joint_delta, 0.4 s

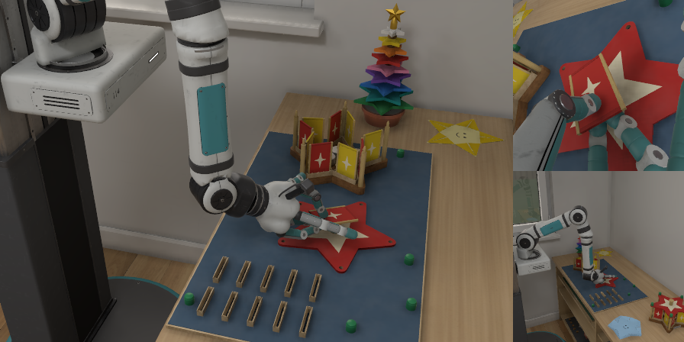R joints 27 57 120 113 58 3, 566 -37 818, 68 53 -51, -40 -31 -86, 4, tips 0 -10 147, 102 -33 138, 6 8 148, -6 8 148, -103 -33 138. Torso joints 725. Base. Camera 691 -1012 1561, -21 81 -54, 97 25 0

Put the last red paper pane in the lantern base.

R458370543447345618496t500504498i500500500m496496497r504496497l496499497 B500500500
